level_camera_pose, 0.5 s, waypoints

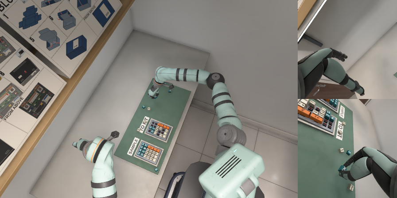R 9 1196 637, 16 98 11, -82 20 -53, 5, tips 13 26 104, 13 51 106, 5 37 59. L -244 811 204, 0 100 0, 92 0 -40, 81, tips 13 10 103, 18 -89 104, 3 -90 105. Base. Camera 2113, -2 89 46, 100 3 0
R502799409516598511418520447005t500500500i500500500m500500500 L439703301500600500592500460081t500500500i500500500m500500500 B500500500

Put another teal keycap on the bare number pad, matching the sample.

R501799374525597495405525518000t500504499i501495499
